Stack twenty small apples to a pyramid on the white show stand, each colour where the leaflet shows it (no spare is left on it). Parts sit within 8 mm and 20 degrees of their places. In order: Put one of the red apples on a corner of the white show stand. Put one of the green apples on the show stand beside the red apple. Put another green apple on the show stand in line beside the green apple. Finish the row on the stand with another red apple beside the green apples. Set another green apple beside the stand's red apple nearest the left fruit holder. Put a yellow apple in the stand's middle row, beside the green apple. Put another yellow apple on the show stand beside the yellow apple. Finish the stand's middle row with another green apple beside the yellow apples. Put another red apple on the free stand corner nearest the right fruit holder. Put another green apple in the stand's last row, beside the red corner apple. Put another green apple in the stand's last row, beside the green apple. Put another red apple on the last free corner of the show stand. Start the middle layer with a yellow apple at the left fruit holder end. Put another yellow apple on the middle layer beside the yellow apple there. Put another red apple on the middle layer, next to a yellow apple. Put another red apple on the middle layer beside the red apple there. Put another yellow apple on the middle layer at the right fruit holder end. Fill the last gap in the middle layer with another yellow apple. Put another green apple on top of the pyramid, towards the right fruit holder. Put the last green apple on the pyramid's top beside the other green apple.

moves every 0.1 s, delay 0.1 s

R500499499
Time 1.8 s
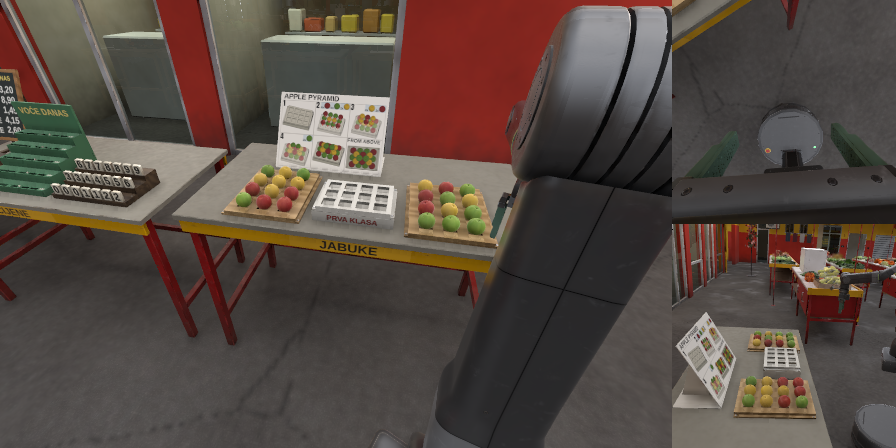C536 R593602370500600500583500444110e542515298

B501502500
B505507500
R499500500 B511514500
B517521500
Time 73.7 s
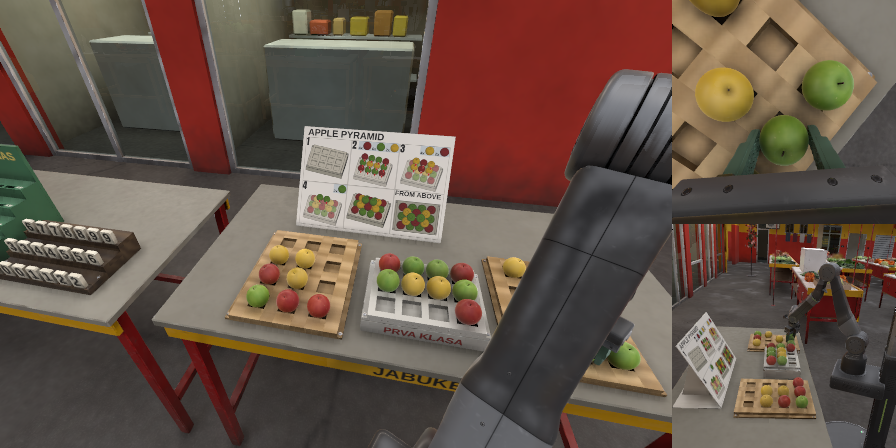C536 R630656347526597501554487417055e567527316

R496481499500500500497
R491468500500500500497
R485459502500500501497
R476458504500500503497
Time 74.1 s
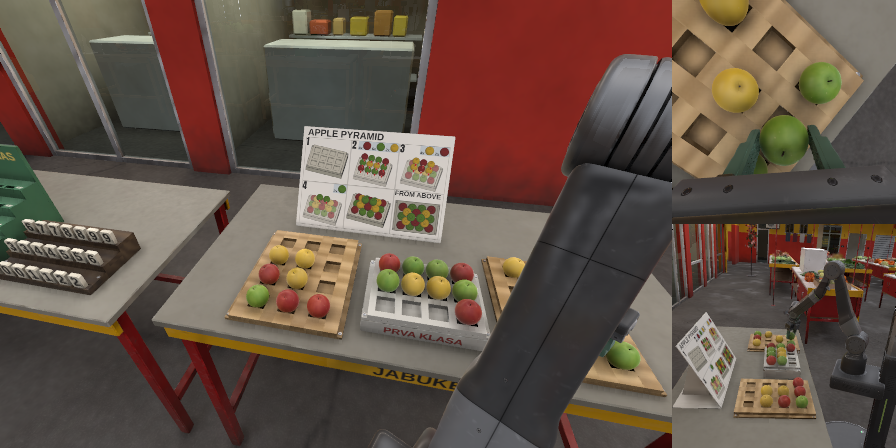C536 R626643347525597501554487417055e559521308

R467463507500500504500
R459470509500500504500
R454477511500500505500
R451484512500500506500
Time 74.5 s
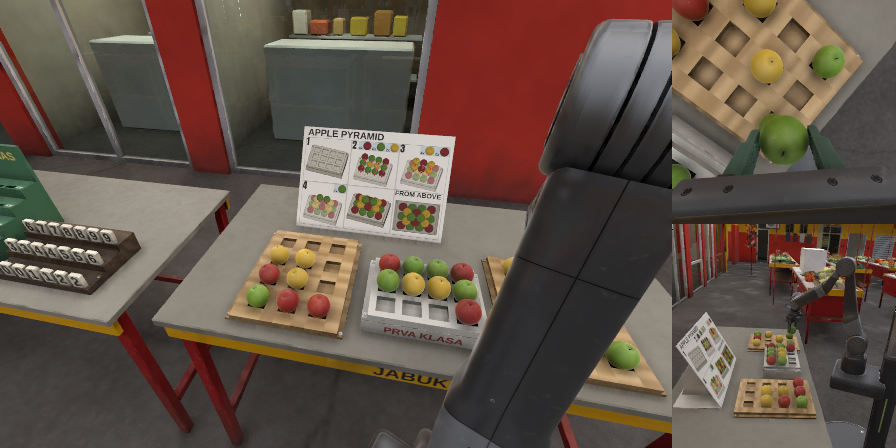C536 R610630352520598501554490417055e546516299

R450489513499500507500
R449493513499500507500
R449496513500500507500
R449499513500500506500
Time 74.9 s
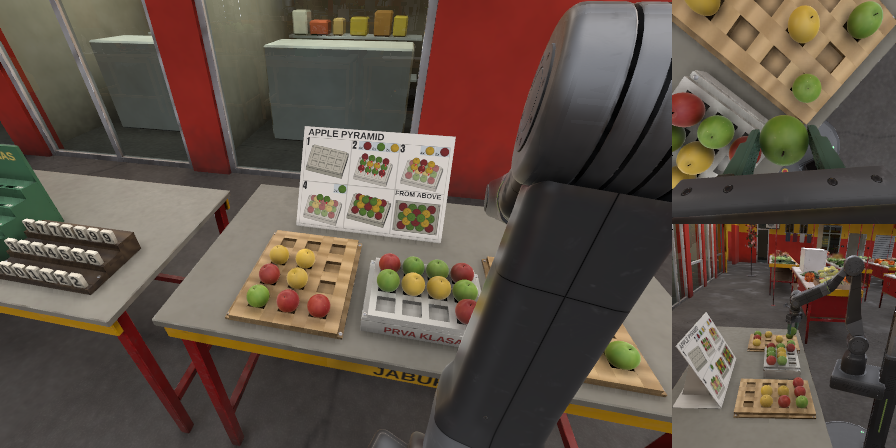C536 R587626357511599500555495417055e539514295

R449502514500500506500
R450506513500500506500
R452510513500500505500
R460513511500501504500
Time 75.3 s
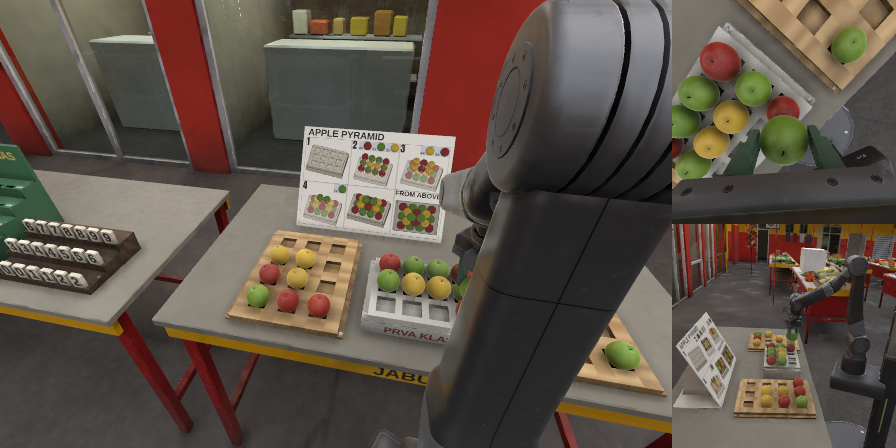C536 R566628364503600500556498417055e535514295

R472516507500501503500
R485514503500500502500
R494507501
hold
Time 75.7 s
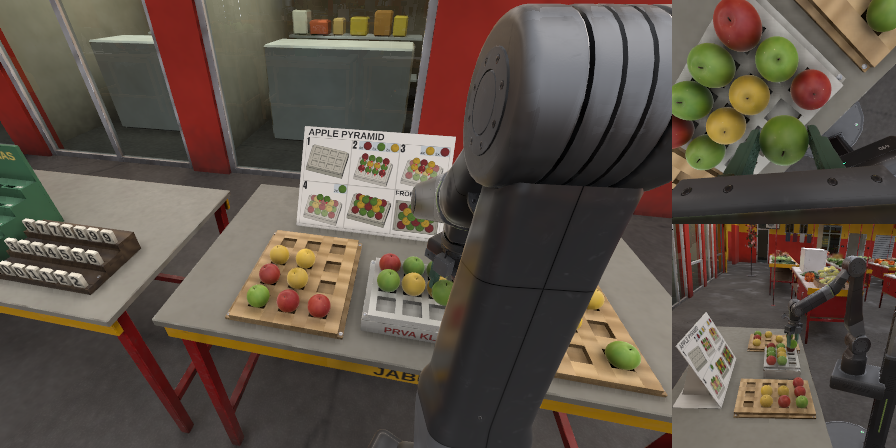C536 R558634366501600500555500417055e534515299

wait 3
R501499500500500500497
R501499499500500500497
R501499499500500500497
R501499499500500500497
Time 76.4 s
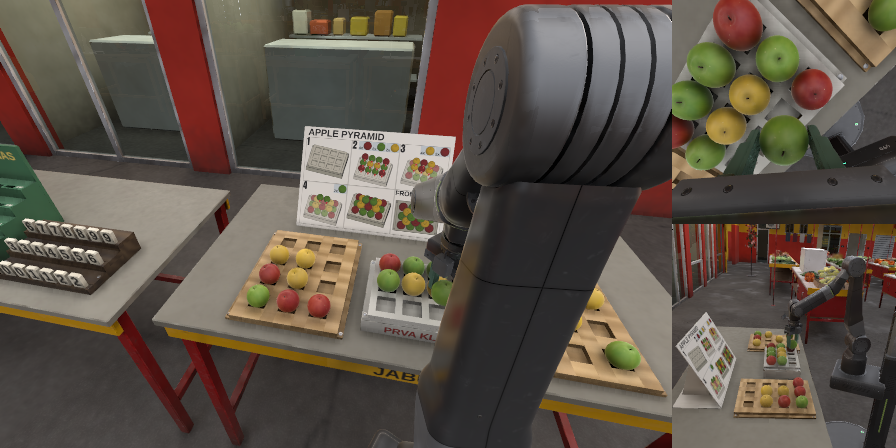C536 R558633366501600500555500417055e534515299

R500500499500500500497
R500500499500500500497
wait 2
R500511501500500500497
R500523501500500501497
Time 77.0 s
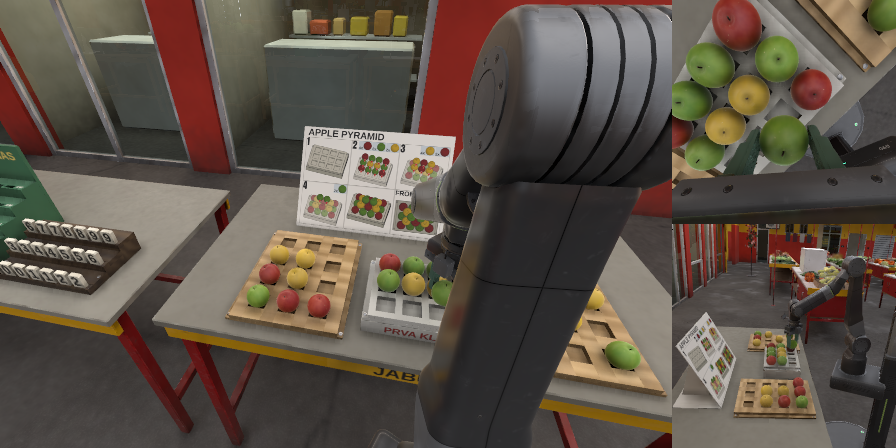C536 R558635366501600500555500417055e534516301

R500525501
R500521500
R500515499
R500508499501500500512
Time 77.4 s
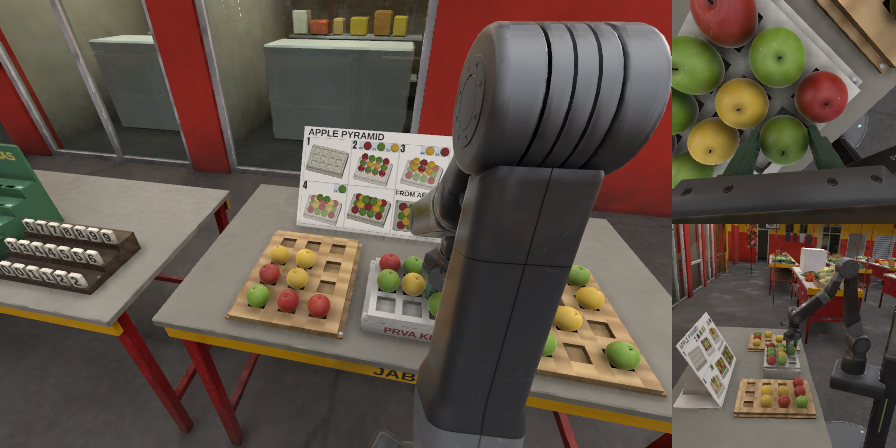C536 R558645366500600500555500417055e535518308

R500503499
hold
R500500499
hold
